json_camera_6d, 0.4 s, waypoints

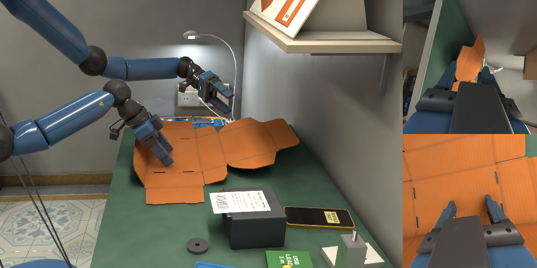R -96 58 1181, 56 74 37, 8 40 -91, 70. L 86 -104 1379, 65 59 -47, 6 -66 -75, 60. Base. Camera 542, 1 -92 -40
{"right": {"position": [-0.096, 0.058, 1.181], "rotation": [0.822, -0.546, -0.165, 0.079, 0.396, -0.915], "gripper": 0.070}, "left": {"position": [0.086, -0.104, 1.379], "rotation": [0.757, -0.460, 0.464, 0.057, -0.661, -0.748], "gripper": 0.060}, "base": [0.000, 0.000, 0.000]}

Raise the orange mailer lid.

{"right": {"position": [-0.096, 0.069, 1.185], "rotation": [0.833, -0.530, -0.158, 0.078, 0.397, -0.915], "gripper": 0.070}, "left": {"position": [0.107, -0.095, 1.381], "rotation": [0.745, -0.469, 0.475, 0.045, -0.675, -0.737], "gripper": 0.060}, "base": [0.000, 0.000, 0.000]}
